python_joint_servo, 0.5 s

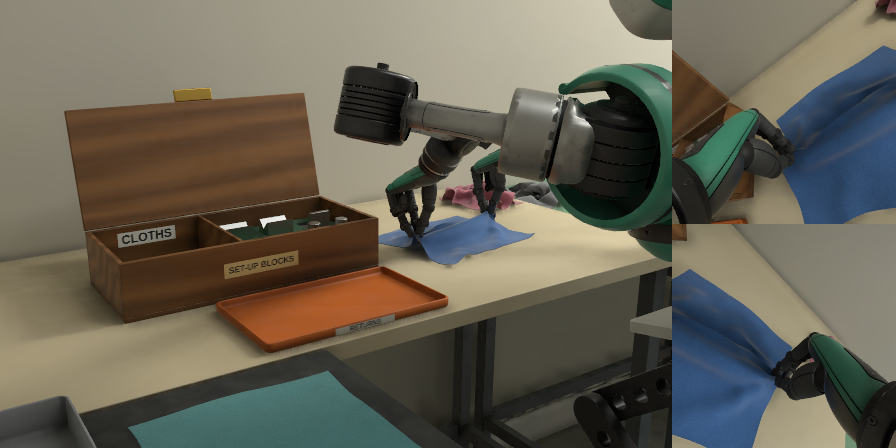R joints 81 40 -72 98 49 -70 47, 606 -101 42, 1 0 -100, 98 19 1, 0, tips 14 38 124, 24 48 125, 5 50 125, -10 43 56, -22 42 51. L joints 112 41 -110 109 56 -70 88, 564 119 42, 2 0 -100, -98 -19 -2, 0, tips 15 -34 125, 23 -46 124, 6 -47 126, -10 -43 56, -22 -42 51. Torso joints 201. Base. Camera -514 946 434, 82 -50 -27, -52 -85 -1
right.servo_j([1.411, 0.694, -1.260, 1.710, 0.854, -1.226, 0.828])
right.gripper.move(0.000)
right.move_thumb(0.014, 0.038, 0.124)
right.move_index(0.024, 0.048, 0.125)
right.move_middle(0.005, 0.050, 0.125)
right.move_ring(-0.010, 0.043, 0.056)
right.move_little(-0.022, 0.042, 0.051)
left.servo_j([1.963, 0.712, -1.928, 1.895, 0.970, -1.222, 1.544])
left.gripper.move(0.000)
left.move_thumb(0.015, -0.034, 0.125)
left.move_index(0.023, -0.046, 0.124)
left.move_middle(0.006, -0.047, 0.126)
left.move_ring(-0.010, -0.043, 0.056)
left.move_little(-0.022, -0.042, 0.051)
torso.move(0.201)
base.move(0.000, 0.000, 0.000)

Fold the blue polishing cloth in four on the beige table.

right.servo_j([1.421, 0.691, -1.253, 1.710, 0.863, -1.241, 0.827])
right.move_thumb(0.019, 0.072, 0.107)
right.move_index(0.019, 0.032, 0.117)
right.move_middle(0.004, 0.035, 0.115)
right.move_little(-0.021, 0.041, 0.052)
left.servo_j([1.973, 0.716, -1.917, 1.892, 0.987, -1.225, 1.520])
left.move_thumb(0.019, -0.069, 0.108)
left.move_index(0.018, -0.032, 0.117)
left.move_middle(0.004, -0.031, 0.115)
left.move_ring(-0.010, -0.042, 0.056)
left.move_little(-0.021, -0.041, 0.051)
